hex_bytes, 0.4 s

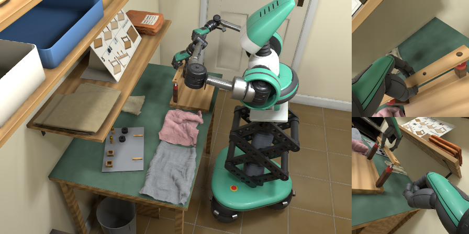R 132 1123 1913, -40 86 -32, -68 -51 -53, 0, tips 35 65 102, 20 42 64, 5 40 64, -10 38 59, -22 37 55. L 34 1102 1634, -1 100 3, 97 2 -22, 24, tips 15 -26 125, 24 -65 126, 6 -65 125, -10 -42 56, -21 -41 55. Base. Camera 1286, 0 67 74, 100 0 0

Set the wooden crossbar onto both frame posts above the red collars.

800800800800800800FFF8008008008008008008008008008008008008008008008037FD838800800800E87800800800800800800800800800800800800800800800800800800
